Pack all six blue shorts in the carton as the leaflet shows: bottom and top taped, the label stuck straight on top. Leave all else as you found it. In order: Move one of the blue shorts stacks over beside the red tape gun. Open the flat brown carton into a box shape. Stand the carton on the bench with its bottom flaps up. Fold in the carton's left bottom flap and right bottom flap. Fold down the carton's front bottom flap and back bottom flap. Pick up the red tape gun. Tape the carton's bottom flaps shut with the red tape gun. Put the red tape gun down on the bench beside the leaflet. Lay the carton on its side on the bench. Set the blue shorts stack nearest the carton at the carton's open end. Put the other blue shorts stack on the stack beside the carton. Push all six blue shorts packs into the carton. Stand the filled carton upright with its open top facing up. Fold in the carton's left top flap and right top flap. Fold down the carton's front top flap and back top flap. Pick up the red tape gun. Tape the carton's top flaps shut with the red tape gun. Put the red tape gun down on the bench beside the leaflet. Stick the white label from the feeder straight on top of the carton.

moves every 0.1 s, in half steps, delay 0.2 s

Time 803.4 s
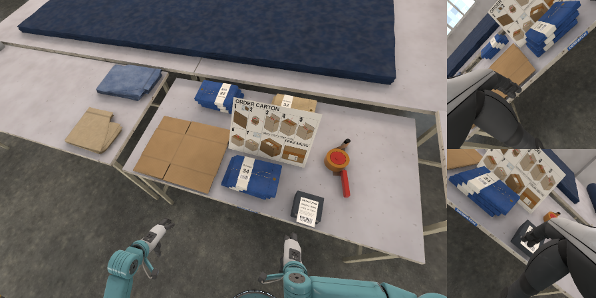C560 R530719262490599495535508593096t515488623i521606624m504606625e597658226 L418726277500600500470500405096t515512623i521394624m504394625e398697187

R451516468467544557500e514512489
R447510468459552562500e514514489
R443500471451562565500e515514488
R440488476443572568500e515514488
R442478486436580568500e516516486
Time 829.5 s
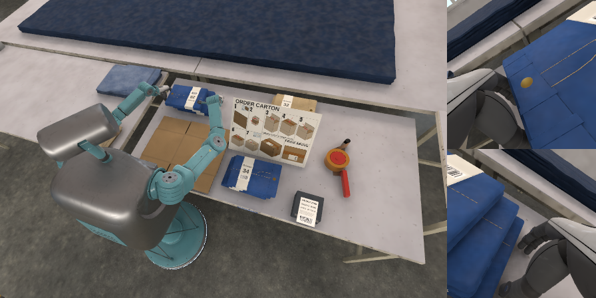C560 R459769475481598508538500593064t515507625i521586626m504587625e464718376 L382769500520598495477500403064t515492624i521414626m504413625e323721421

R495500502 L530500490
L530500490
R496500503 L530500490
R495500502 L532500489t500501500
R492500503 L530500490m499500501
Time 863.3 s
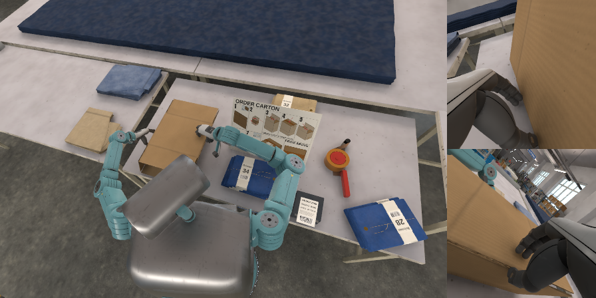C560 R453722391474594522426466558026t517536621i521576625m505578626e546712343 L373768416549586486477497403060t509488624i517413625m504415625e345724329

R499510502t505501500i500497500m499494499 L591502472489504461500
R487516507t503496502m499493499 L572502478488504462500t504502501
R470520511t501492503i499496500m499492499 L550502485488502462500
R454526515t499489504 L531500491489502465500
R443532520t498487504 L516500495489502472500
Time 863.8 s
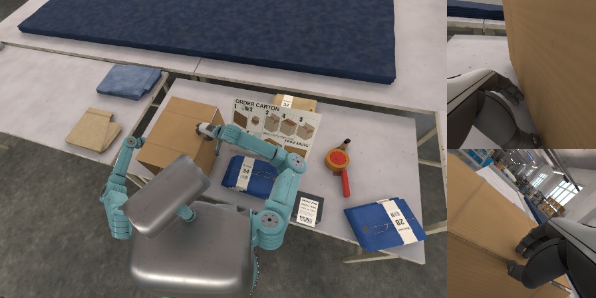C560 R451722392473594522427465558023t522537621i521574625m504575625e545712344 L394768409573564477474496404061t512491624i520415625m505415625e350731326

R437534522t497488502m501497500 L505500498492500480500
R444534518t495491501 L499498502497500487500i501499501
R454528515t495494500i500501500m501501501 L497498501499500493500
R470524510i500502500m500503500 L499500502
R483518507m500503500 Lt501501500m500499501
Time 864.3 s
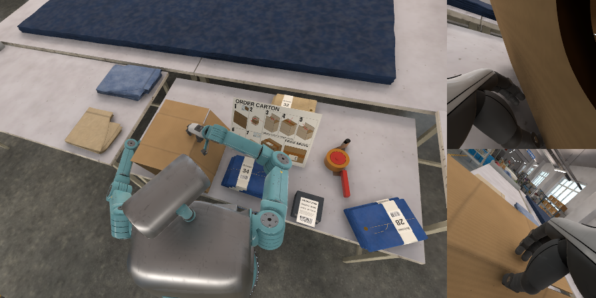C560 R438728396474594521427466559037t516519625i521572625m504571625e533714347 L396767408583549474472495404063t514492625i521414625m505415625e353733328

R490512502
Rm500501500 Lm500499500
R497508501t503504500
Rt504505500
Rt505505499
Rt505506499
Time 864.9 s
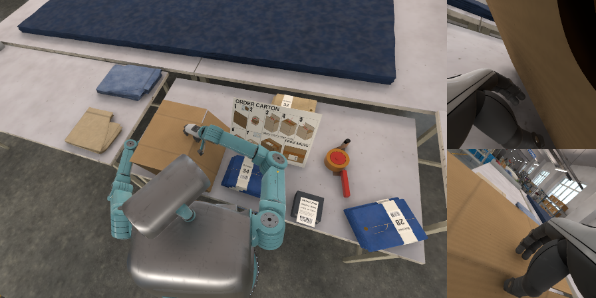C560 R434730397474594521426467559043t512516624i521574625m504574625e529715347 L395767408584547473472496404064t515493625i521414626m505413625e354733329

Rt506506499
Rt506507500
Rt506508500
Rt507508500
Rt507509500
hold
hold
Rt507509499
hold
Rt507510499
Rt507510499
hold
Rt507510499
hold
Rt508510499
hold
Rt508511498
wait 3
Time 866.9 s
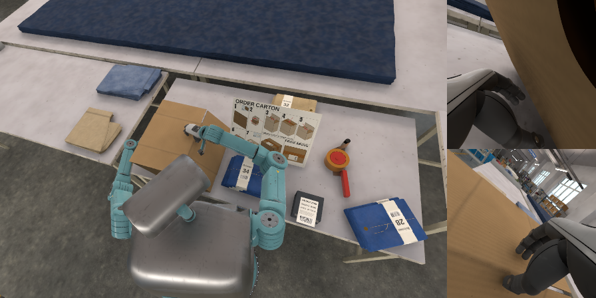C560 R435730398474594521426467559040t516519625i521574625m504574625e529715347 L395767408584546473471496404064t515493625i521414626m505413625e354733329

hold
Rt506509498
Rt506509499
hold
Rt505509499
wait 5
Rt504508499
hold
hold
R507494495 L503502504
R523486489 L502502505
R549472482 L497502505501498516500
R571462475t502503499 L494498504503498520500
R583460473t500499500 L489494504506498523500
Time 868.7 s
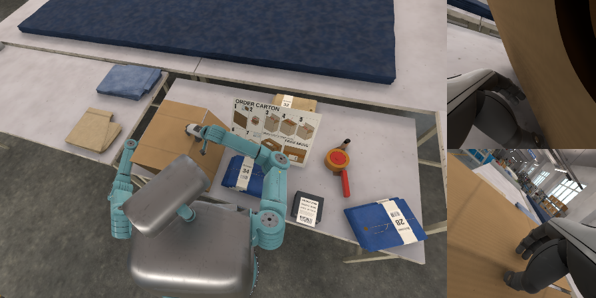C560 R440727395474594521427466559033t519526624i521574625m504574625e534715346 L395767409583550473472495404064t515493625i520414626m505413625e354733329

R589464471t497494501e582480475 L487492504509498527500
R591468470t496493501 L484488505511500532500
R592470468 L484484505510500534500
R592472468t498497500 L484480505511500532500
R587478470 L484480505511500528500
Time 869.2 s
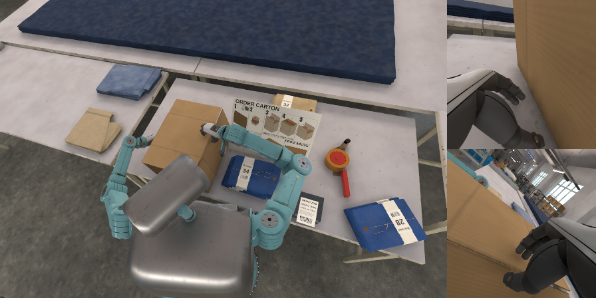C560 R461719389473594522427466559037t516522624i521574625m504574625e551711341 L392766410569569478474496404064t515493625i521414626m505413625e349730326

R565484477 L487486504507500522500
R541490485 L492490503504500513500
R521494495
hold
L500500500500500500500
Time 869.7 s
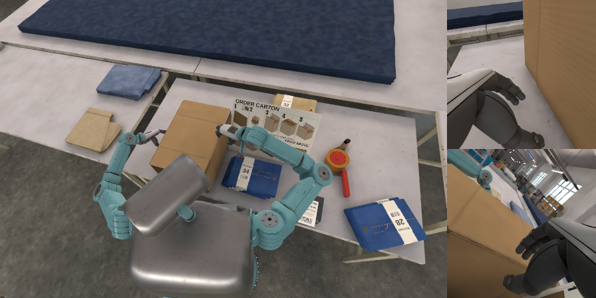C560 R478714382473594521427466559039t515520624i521574625m504574625e568708330 L388762411554582483474497403064t515493625i521414626m505413625e344725325

hold
Rt500497500i500503500m500503500 L500498500
R500498500t500491500i500508500m500509500 L500486500
R500496500t500488500i500511500m500512500 L500466500
R500492500 L500434500e484470505
R500488500 L500406500
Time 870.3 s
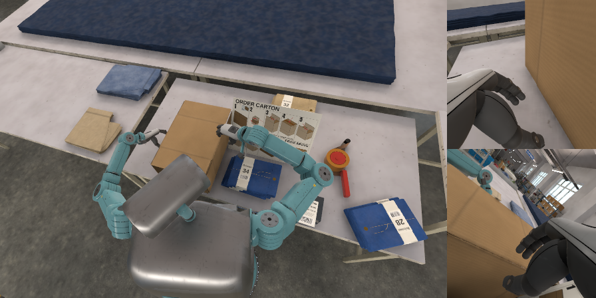C560 R478714383473594521427466559050t515515624i521579625m504580625e568707330 L388760411554582483474497403064t515493625i521414626m505413625e343724326

R500486500 L500386500
R500486500 L500378500
R500484500 L500376500
R498482499 L500378500
R500484500 L500384500
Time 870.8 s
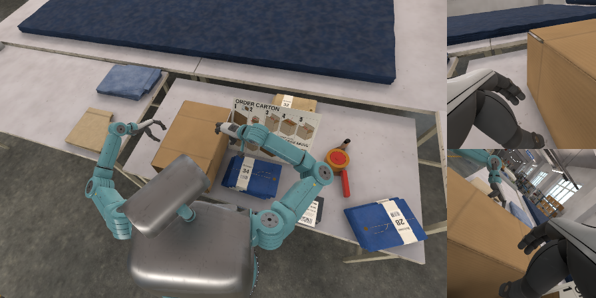C560 R478710383474594521427466559063t515507624i521586625m504586625e567706331 L388733411554582484475497403064t515493625i521414626m505413625e340713330

R500486500 L500394500
R500490500 L500422500
R500494500 L500452500
L500478500
hold
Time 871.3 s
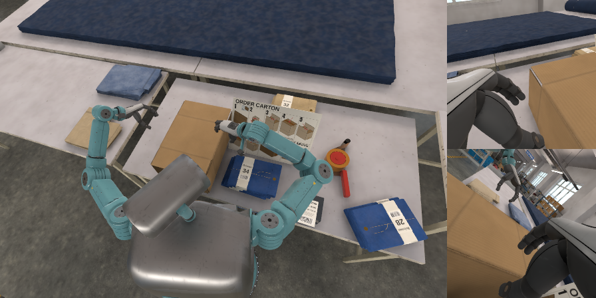C560 R478707382473594521427466559063t515507624i521586625m504586625e567704332 L388707411554582483475497403064t515493625i521414626m505413625e341703336

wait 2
R500500500
B500500499
B498503492
B494510480
B490518466
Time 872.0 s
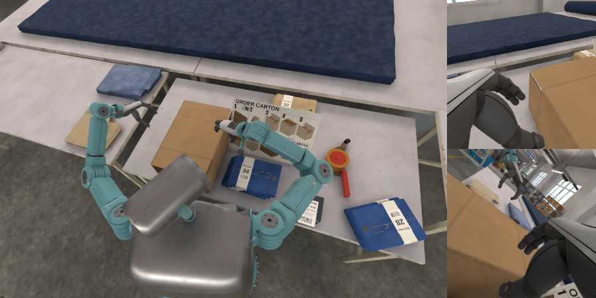C560 R478707383473594521427466559063t515507624i521586625m504586625e567704332 L388705411554582483474497403064t515493625i521414626m505413625e342703336

B487525453
B484530443
B483533436
B482536431
B481537429
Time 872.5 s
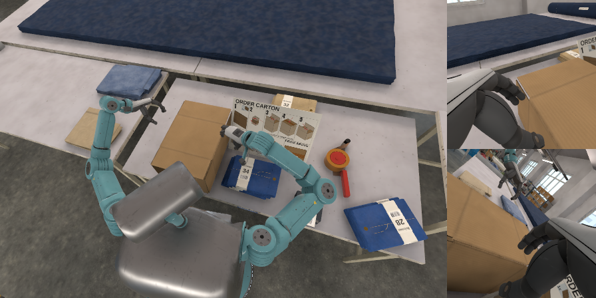C560 R485707373477594525436466569063t515507624i521586625m504586625e565704310 L400705415551582475461497408064t515493625i521414626m505413625e343703347

B482536430
B483533435
B485529443
B487524452
B490519464
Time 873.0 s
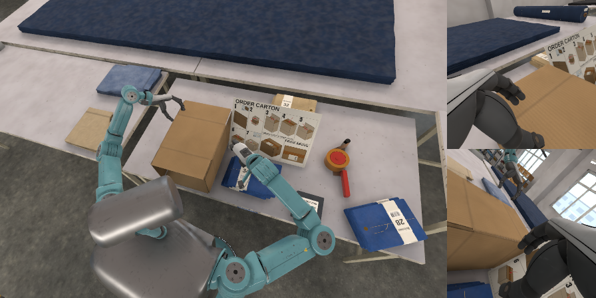C560 R493706353484594530457466583063t515507624i521586625m504586625e554704271 L422705416543582463437497422064t515493625i521414626m505413625e350703366

B494512478
B498504491
hold
hold
hold
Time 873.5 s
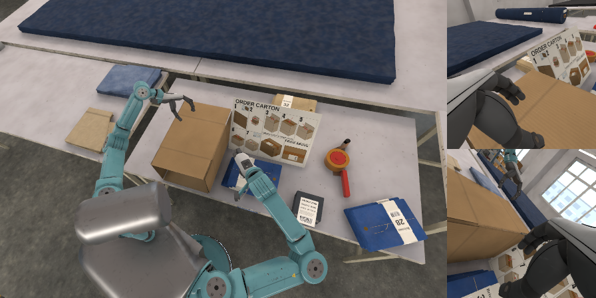C560 R495706344488594532467466588063t515507624i521586625m504586625e545704255 L432705415538582458429497430064t515493625i521414626m505413625e354703374

hold
hold
hold
R502490510 L486498511501502498500
R506476523501496503500 L469498520503504495500
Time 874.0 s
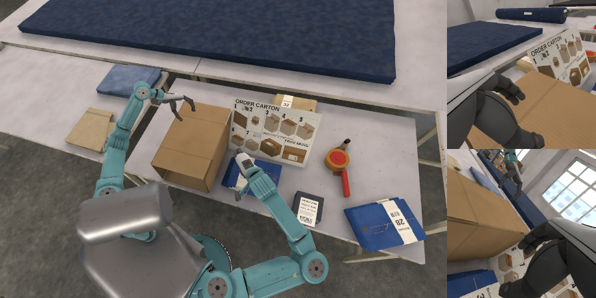C560 R495707344488594532467466588063t515507624i521586625m504586625e546704255 L432705415538582458429497430064t515493625i521414626m505413625e354703374

R501462550506490510500 L452498529504512484500
R492452574511486519500 L442498531506520474500
R482456588515482528500 L443502527510522462500
R475466588519482532500 L451506518513522453500
R472486582522486536500 L453514508514514446500
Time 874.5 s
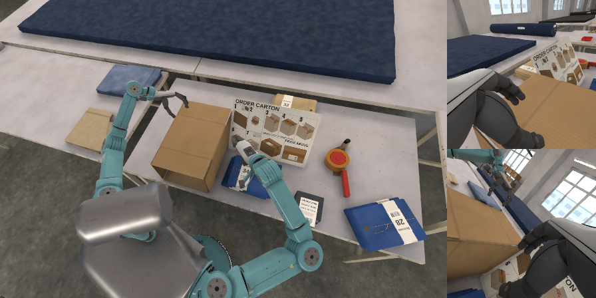C560 R494698357476591535464458583063t515507624i521586625m504586625e543703264 L422704421545578457422511438064t515493625i521414626m505413625e351704373

R471504575522492540500 L453524505514504446500
R475522566522498545500 L445536503515492449500
R480540557522506545500 L436548501514480451500
R485564544519514543500 L428562492515470458500e470598418
R488582532513520540500 L422574485513462466500e478604401
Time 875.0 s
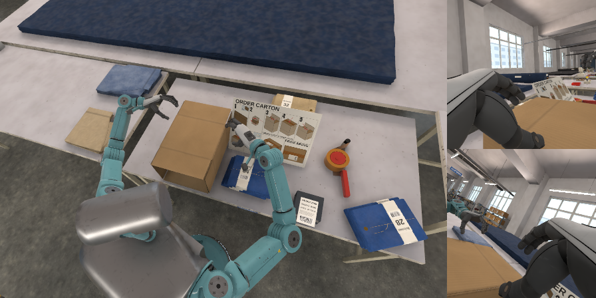C560 R486697377443567547477432570063t515507624i521586625m504586625e532714277 L409709423576554465436554446064t515493625i521414626m505413625e344717365

R487600516508522538500 L429582468510456476500e480602380
R485616503504524536500 L439584453507454486500
R481618488501522530500 L462578438505458494500
R476612477498518521500 L487566433505466498500
R480584477498512513500 L510542445503478499500
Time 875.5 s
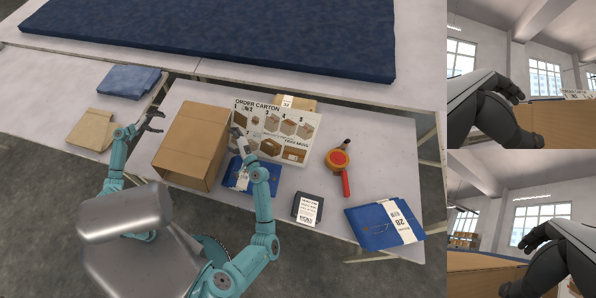C560 R482721383435540564516425564063t515507624i521586625m504586625e515739271 L392729417593536503474572435064t515493625i521414626m505413625e338743337

R485552481 L522522462500490500500
R492522489500502500500 L517508480
R497508496 L508502493500500500500
hold
hold
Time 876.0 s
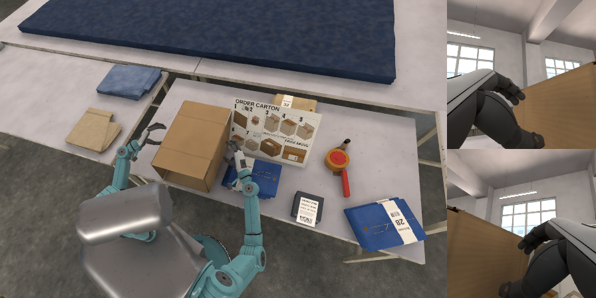C560 R478736379437536569527427562063t515507624i521586625m504586625e503752261 L394736407592535517484573434064t515493625i521414626m505413625e341753315

R495500502 L505502498
R487500504 L513500496
R478500507e501496507 L522500493
R475498510 L528500489
R476496508 L528498489
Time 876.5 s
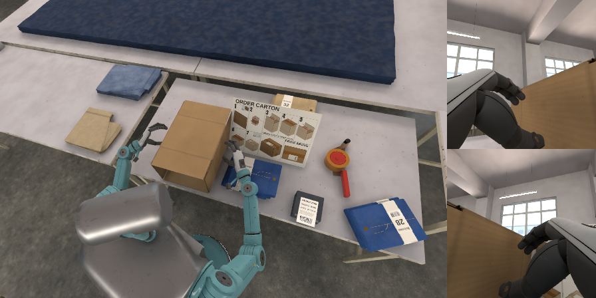C560 R476737380437536569527427563063t515507624i521586625m504586625e502752262 L396736406592535517484573434064t515493625i521414626m505413625e341753315

R478492507 L522492493
R484480505i501500500 L516480495
R487464503 L513466496t504499500
R487448500i502500500 L512450495
R484434501t504500501i503500500 L509436496t507499500i502500499
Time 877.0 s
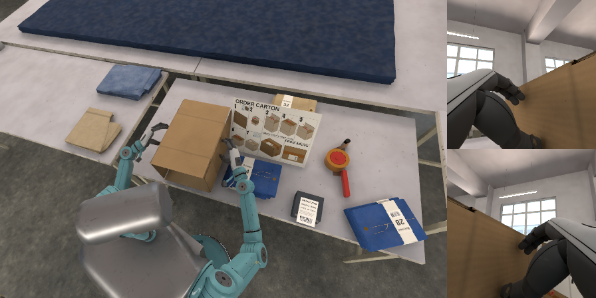C560 R473733381438536569527427562064t512507624i519586625m504586625e506749264 L400732405592536518484573434065t510494624i520414626m505413625e341753315

R484426501t505500501 L509428496t508498500e460472525
R486424502 L511426496t509498501i503500500e459468528
R487428503t506500501i504500501e494486529 L512428495t510497501
R487432503i504500501e513476527 L512432495t511497501
R487450500t507500500e514480521 L512450495
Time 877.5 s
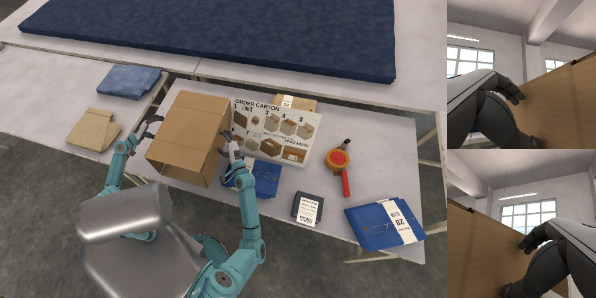C560 R472716381438536569527427563064t512507624i520586625m504586625e503749268 L400716405592536518484573434065t511494624i520413625m505413625e333747319

R486468502e508488515 L512468495t512498500
R485484503t503501500i501498500m500499500 L512484495
Rt502506500i500495500m500497500 Lt512497500i502501500
R484498501m500498500 Lt512497501
Rt503504500i501496500 Lt512497501i501502500
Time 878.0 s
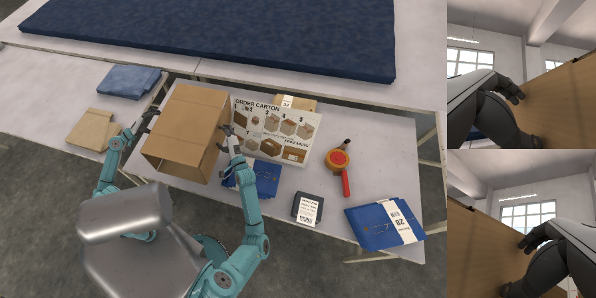C560 R473707381438536569527427563063t512508624i520586625m504585625e507745272 L400706405592536518484574434065t513493624i522413625m505413625e328742323

R484500501t504502500i502497500m500501500 L510502494t512497501
R478500491i502498500e497502496 L503502486i500502501
R467500477e497510487 L495500470t512496500
R452500453t505501501 L478500446
R438500433t505500501i502499500e465538462 L464502426t511495500
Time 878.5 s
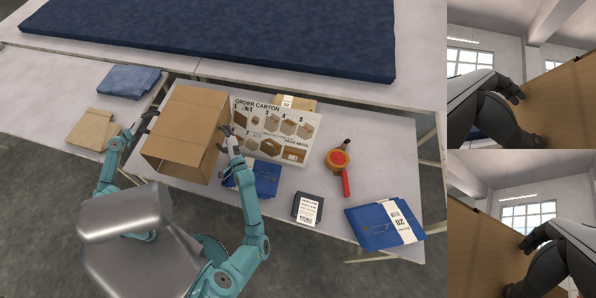C560 R472707380438536569527427563062t510509624i519586625m504585625e507745272 L399706404592535518484574434066t515494624i522414625m505413625e328742323

R430498422m500501500e462538456 L458500416
R433500424e468532457 L458500418
R446502443e481520468 L474502437
R462500465 L488502458
R474500485 L500502478
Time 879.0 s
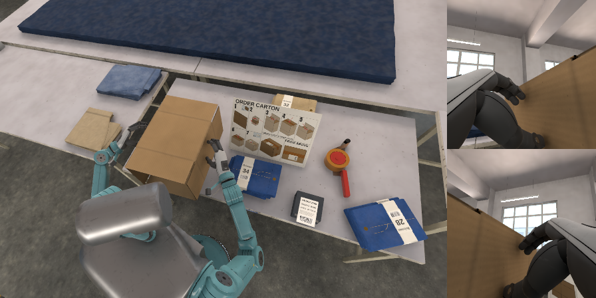C560 R459707362438537569527427563062t509508624i519585625m504586625e501753261 L387706386592536518484574434065t516493624i521413626m505413625e327745304

R482500495 Lt510495500i500503500
Rt506500500 L512500495
hold
hold
R487488500t506500501i503500501e490490502 L512488495e515504505
R487470500e487472500 L510470494e529500513
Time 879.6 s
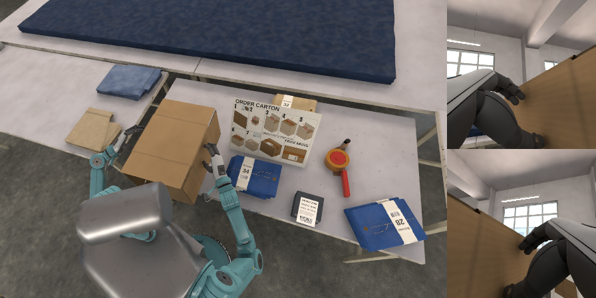C560 R457707359438537569527427563062t509508623i519585625m504586625e500754258 L385706382592536518484574434065t515493624i521413626m505413625e328745299

R485454499e485458499 L511456492t510494500i501504499e529486513
R487452500e485452499 L512454495e521476511
R487458503e486454497 L513458497e518472509
R488470505e488460494 L513470497e518476505
Re488480496 L513488497i501504501e515490501
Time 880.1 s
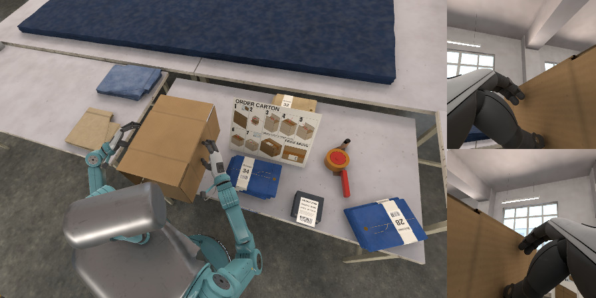C560 R457697358438537569527427563062t509508624i519585625m504586625e498743258 L384697382592535518484574434065t515493624i521413625m505413625e333741302

Le509500500
R489504504 Li501505501
L513500496
Lt509494501
Li502505501
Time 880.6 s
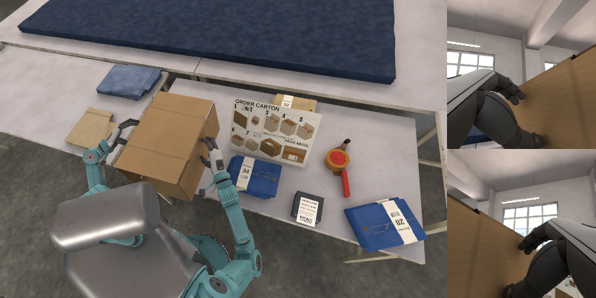C560 R457694359438537569527427563062t509508624i519585625m504586625e498741257 L385694382592535518484574434065t516493624i521413625m505413625e335739303

B499506505
B497519515
Lt509494500 B495533526
B492544535
Li501506500 B490552541
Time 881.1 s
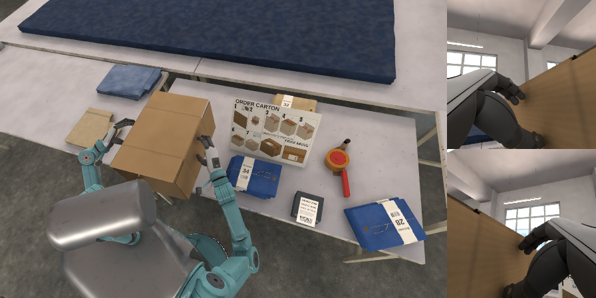C560 R446694364435536566524427564062t509508624i519585625m504586625e491741264 L372694384591535522487574433064t516493625i521413626m505413625e326739303

Lt508494499 B490557544
B490557544
B490553542
Li501506499 B491546537
R488498496 B494536529
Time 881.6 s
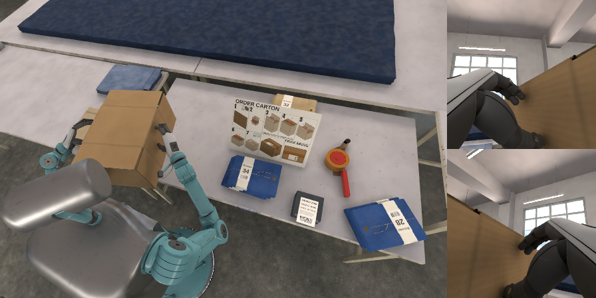C560 R401694379426537556514427567062t509508624i519585625m504586625e465741284 L326694388587535535498573432064t516493624i521413626m505413625e296739300

B496524519
B498510508
Lt507495500
Li502502501
hold
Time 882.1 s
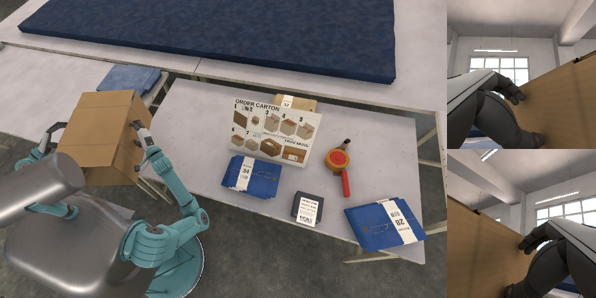C560 R378694383421536550509427567062t508509624i519585625m504586625e445741296 L302694386584535542503573432062t516492624i521416625m505413625e276739296

Lt507496501
Lt506497501i502502501
Li502501501
Lt506498500
hold
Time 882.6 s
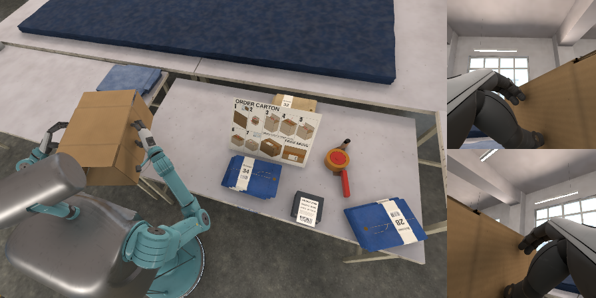C560 R379694383421536550509427567062t508509624i519585625m504586625e445741295 L302694386584535542503573432061t516491625i521416626m505413625e276739296

Lt506499500i502500500
Lt505500500
R482498500 L512498504
R475494505499500502500 L504494513500506500500t505501501i502499500
R485496508499504502500e477502506 L512496529500510500500
R511504505499512502500e498504495 L544504547499516502500
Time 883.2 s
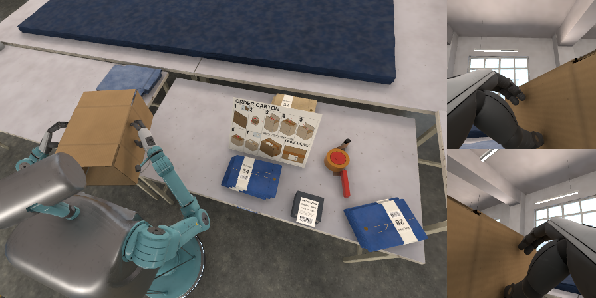C560 R378693383422536551510427567062t508509624i519585625m504586625e443741296 L301693387584535541503573432061t516491624i521416626m505413625e275739298

R544514502500516500500e513508475 L577514555499522502500t505501500i502498500
R567522496500518500500e520512456 L605522553500524500500t505502500i502497500
R581530492499518502500 L619528545500522500500
R589536484499516502500 L628534531500520500500t505502500i503496500
R592538482500512500500 L629538520500518500500t505503500
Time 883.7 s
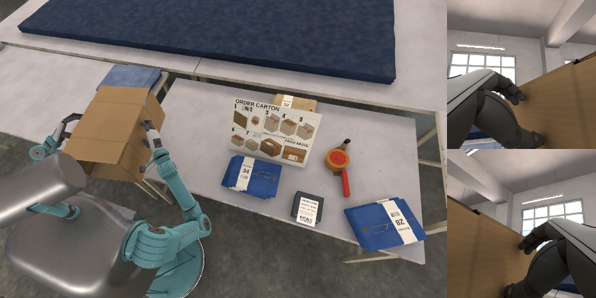C560 R390696384430536561519426565062t508509624i519585625m504586625e446742291 L316697399589536529493573432061t515491625i521416625m505413625e274738310

R588538482500510500500 L625538510502516501500i503495500
R573532483499508502500 L607532501502512501500
R547524486 L578524492t505504499i503495500
R522514491 L549514491
R504506497 L529506492t505505500i503494500
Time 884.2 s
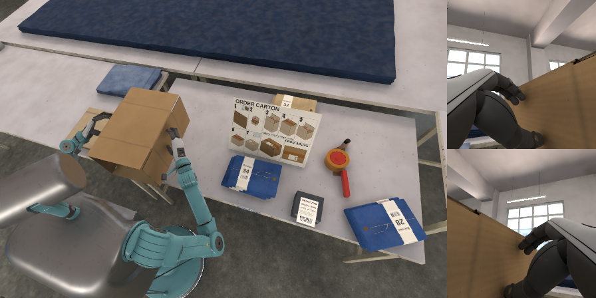C560 R415705380437535569527426562062t508509624i519586625m504586625e460741273 L343705403592536518484573434061t515491625i521415625m505413625e283742319

Lt505505500
hold
Lt505505500i503494500
R489496504495498502500 L515496497496504500500t505506500
R489486508489498504500 L516486499490504502500i503494500
R491466513480498508500 L517468506481504506500
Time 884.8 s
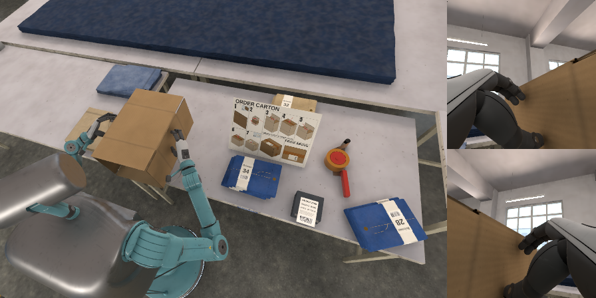C560 R418706379437536569527427562062t509509624i519586625m504586625e465740270 L346706403592536518484573434063t515491624i521415625m505413625e285743318

R494444521467498512500 L520446514468504511500
R496430529457498514500 L522432522457504514500i503494500
R497428537453498517500 L526428529452502516500t505504501
R500432540451496518500 L528434534449500517500e485414614
R500440545450496519500 L527442539449500517500i503496500e503410609
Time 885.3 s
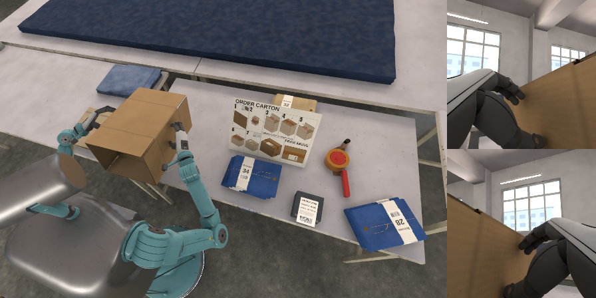C560 R420696383435546561533445577062t509509624i519586625m504586625e465736284 L348696406589545507479555419065t515493624i521413625m505413625e276733332

R501450547448498518500 L526452542449500517500e519410599
R501462547449498517500 L526462542449500517500
R501476547451498518500 L526478542449500517500
R502494546451498518500 L527496540450500515500t506503500
R501516543452498518500 L526518538452500516500i502497501
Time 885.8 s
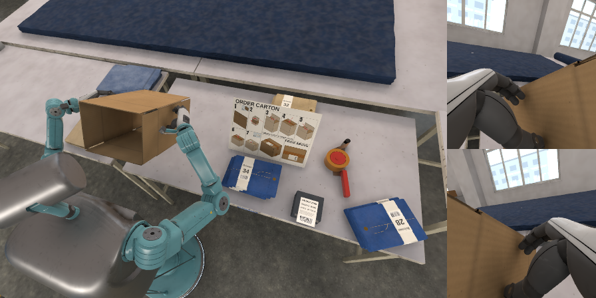C560 R424682393427557537538490592061t508510624i519586625m504586625e468716312 L351682417581557484474510404066t514494625i521413625m505413625e277709359

R499540538455498518500 L526540533454502515500
R497562532459498515500 L524560528458502512500
R494578529461498514500 L520578522462500512500t506502500
R493586523466498514500 L519588516465500511500i502500500
R491590518469498513500 L517592511468500511500
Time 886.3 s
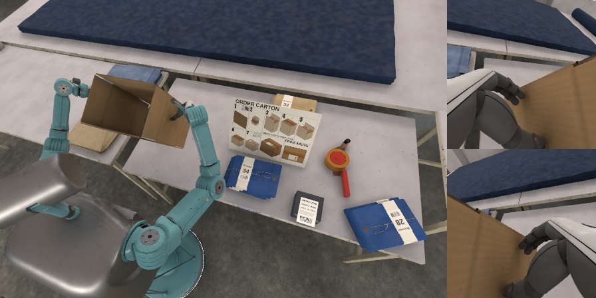C560 R427689403418556512536535586061t509510624i519587625m504586625e465704323 L355689427573555459475465410067t514494625i522411626m505413625e288697371

R489590512471498512500e489508504 L516590508470500510500t506500500i501501499
R488586510473498509500e497502501 L515588505473500509500
R493574505478498509500e496502503 L513576502478502507500t506499500i501502499
R496556503485498508500e492504503 L506558501484502505500t507498500
R505536498491498504500 L496536504489500504500t506497500i501503500
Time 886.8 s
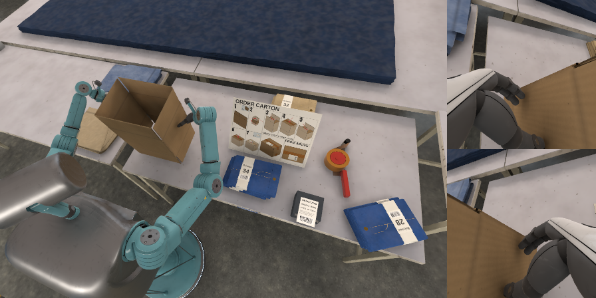C560 R428714407413548496531563571061t509510624i520587625m504586625e462705324 L356714431567547443481437425068t514496624i521411625m505413625e298698374

R517514493 L481516506
R526502489 L473502509t503497500i499501501
R528496489t501499500i500501500 L473496509t498499500
R520496492 L480496508t496500500
R508496497t500499500 L489498504t496500500
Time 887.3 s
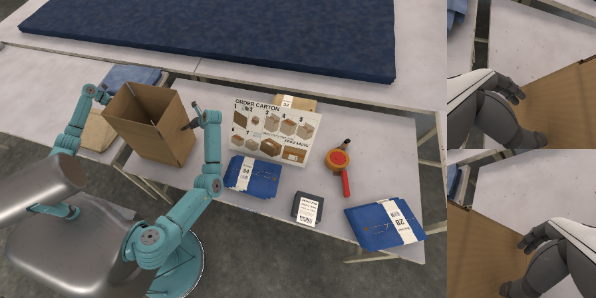C560 R432720405411545492529568568062t515509624i521586626m504586625e464706323 L352720432566545440482432429064t520493624i522414625m505413625e299696374

hold
R500500500
hold
R503494499t500505500i500496500m500495500 Lt499494500i500504500m500505500
R507482499
R522466493m500495500 Li500504500m500505500
